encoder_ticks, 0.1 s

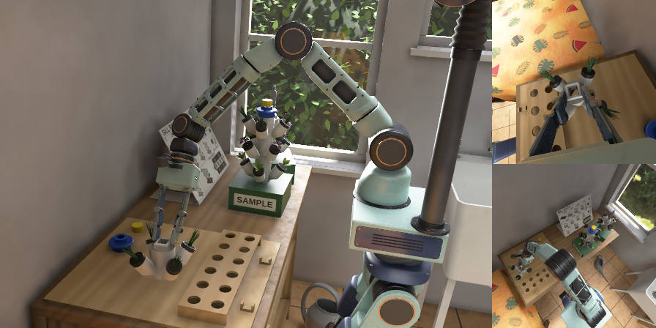R joints -2 43 9 97 43 45 -113, 550 230 164, 0 57 -82, 100 -1 -1, 35. Torso joints 438. Base. Camera 128 1257 790, 20 -91 -36, -97 -23 5
2031,2532,2145,3147,2533,2555,757,35,438,0,0,2048

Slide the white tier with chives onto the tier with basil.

2033,2532,2146,3148,2534,2556,755,26,438,0,-27,2048
